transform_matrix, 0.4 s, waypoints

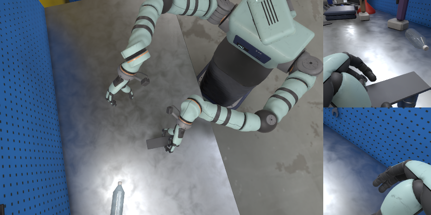R 748 -252 189, 17 30 -94, 87 -50 0, 53, tips 13 6 105, 18 72 105, 3 72 105. L 758 -41 64, 53 -43 -73, -64 -77 0, 26, tips 14 -13 91, 14 -64 92, 5 -38 53. Camera 828 2 933, -20 -16 -97, -64 77 0
right matrix: 0.469 0.867 0.168 0.748 0.813 -0.498 0.301 -0.252 0.345 -0.004 -0.939 0.189; gripper: 0.053; thumb: 0.013 0.006 0.105; index: 0.018 0.072 0.105; middle: 0.003 0.072 0.105
left matrix: 0.560 -0.639 0.528 0.758 -0.469 -0.769 -0.434 -0.041 0.684 -0.004 -0.730 0.064; gripper: 0.026; thumb: 0.014 -0.013 0.091; index: 0.014 -0.064 0.092; middle: 0.005 -0.038 0.053

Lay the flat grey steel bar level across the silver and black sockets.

right matrix: 0.469 0.867 0.168 0.748 0.814 -0.498 0.299 -0.252 0.343 -0.003 -0.939 0.188; gripper: 0.054; thumb: 0.012 0.006 0.105
left matrix: 0.561 -0.634 0.533 0.755 -0.464 -0.774 -0.432 -0.038 0.686 -0.004 -0.728 0.089; gripper: 0.036; thumb: 0.013 -0.005 0.094; index: 0.013 -0.073 0.094; middle: 0.005 -0.036 0.062
